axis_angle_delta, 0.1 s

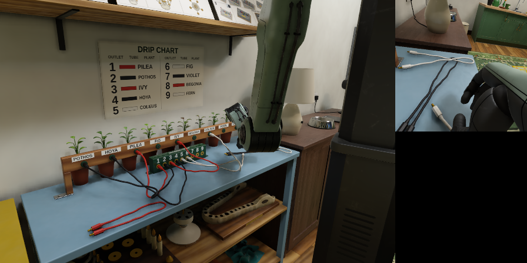R 367 -503 847, 32 -23 -92, -59 -81 0, 11, tips 22 35 129, 23 78 131, 8 53 90, -13 48 80. Base. Camera -109 573 1263, 56 -78 -28, -81 -59 1

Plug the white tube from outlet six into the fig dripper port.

position: 0.3 -0.1 -1.0; rotation: -0.06 -0.01 -1.00 8.7; gripper: 1.1; thumb: 0.0 0.0 0.0; index: 0.0 0.0 0.0; middle: 0.0 0.0 0.0; ring: 0.0 -0.1 -0.1
